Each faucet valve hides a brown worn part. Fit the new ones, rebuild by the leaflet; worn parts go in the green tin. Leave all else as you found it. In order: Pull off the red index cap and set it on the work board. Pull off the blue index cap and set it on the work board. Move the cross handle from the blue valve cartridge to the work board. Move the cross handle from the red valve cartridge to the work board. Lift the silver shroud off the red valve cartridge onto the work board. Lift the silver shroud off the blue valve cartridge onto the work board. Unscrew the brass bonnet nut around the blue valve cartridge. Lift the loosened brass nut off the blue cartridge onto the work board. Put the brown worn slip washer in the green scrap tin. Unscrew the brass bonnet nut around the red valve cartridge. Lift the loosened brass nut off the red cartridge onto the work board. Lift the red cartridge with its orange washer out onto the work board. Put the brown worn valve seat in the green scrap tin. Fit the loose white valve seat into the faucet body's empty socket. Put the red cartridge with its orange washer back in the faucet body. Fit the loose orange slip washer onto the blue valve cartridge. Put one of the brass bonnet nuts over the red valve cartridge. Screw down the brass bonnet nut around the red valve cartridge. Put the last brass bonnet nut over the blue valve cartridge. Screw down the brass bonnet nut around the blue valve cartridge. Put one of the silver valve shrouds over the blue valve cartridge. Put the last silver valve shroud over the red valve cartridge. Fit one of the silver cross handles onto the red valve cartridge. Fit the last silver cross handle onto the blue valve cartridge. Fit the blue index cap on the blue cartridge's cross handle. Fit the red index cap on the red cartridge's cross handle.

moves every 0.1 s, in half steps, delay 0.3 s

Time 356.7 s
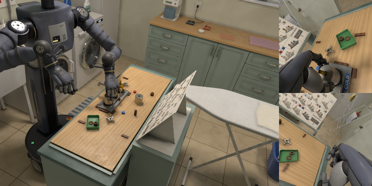C536 R433665460500600500588500453021t516522607i517571608m506544574r490540566l478538559e337643454 L477710521500600500464500593045t516484624i524424625m506424625r490457556l478458551e476683622

Lt500496500i500502500m500502500
Lt500501500i500499500m500499500
Lt500502500i500498500m500498500
Lt500503500i500496500m500497500
Lt500504500i500496500m500496500
Lt500504500i500494500m500495500r500502503l500501504
Lt499503500i500496500r500503504l500501503
Lr500502507l501502506
Ll501501503
L499496502t500503500i500496500m500496500r500501503l500500503
L500476500r500500502l500500502
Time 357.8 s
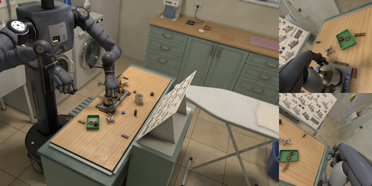C536 R433665461500600500588500453021t516522607i517571608m506544574r490540566l478538559e337643454 L477710521500600500464500593059t515490624i524416625m506417625r490459559l478459554e476683622

L503454502r500500502
L514446505
L529450512r500500502l501500501
L556462523r500500501
L581474532
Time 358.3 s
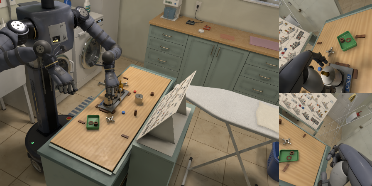C536 R433665460500600500588500453021t516522607i517571608m506544574r490540566l478538559e337643454 L477703522500600500464500593065t515493625i524413626m506413625r490460565l478461558e478680621

L595488538
L597500537
L597510537
L596518539
L593528537500500500500
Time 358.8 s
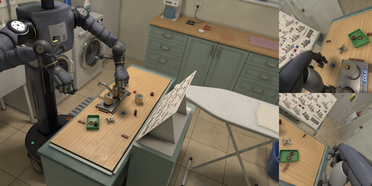C536 R433665461500600500588500453021t516522607i517571608m506544574r490540566l478538559e337643454 L495696529500600500464500593066t515493624i524413625m506413625r490460566l479461559e483674628

L589536536
L569546528
L545550520
L521532509
L506510502
